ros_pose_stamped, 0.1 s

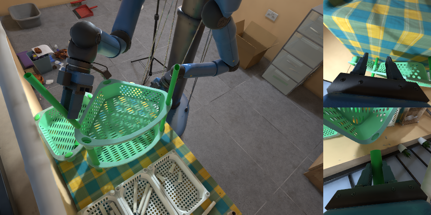R 718 165 424, 64 35 -68, -12 92 36, 31. L 310 106 83, 61 -28 -74, 28 95 -13, 50. Base. Camera 805 532 922, -49 -32 -81, -68 72 13
right_pose: {position: {x: 0.7176, y: 0.1655, z: 0.4242}, orientation: {x: 0.008, y: 0.917, z: 0.195, w: 0.347}}
right_gripper: {position: 0.0313}
left_pose: {position: {x: 0.3095, y: 0.1061, z: 0.0827}, orientation: {x: 0.113, y: 0.927, z: -0.109, w: 0.342}}
left_gripper: {position: 0.0503}
base: {forward: 0.0000, left: 0.0000, turn_left: 0.000}

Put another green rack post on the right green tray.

right_pose: {position: {x: 0.7128, y: 0.1956, z: 0.4196}, orientation: {x: -0.143, y: 0.900, z: 0.134, w: 0.391}}
right_gripper: {position: 0.0289}
left_pose: {position: {x: 0.3095, y: 0.1060, z: 0.0827}, orientation: {x: 0.113, y: 0.927, z: -0.109, w: 0.342}}
base: {forward: -0.0001, left: -0.0001, turn_left: 0.000}
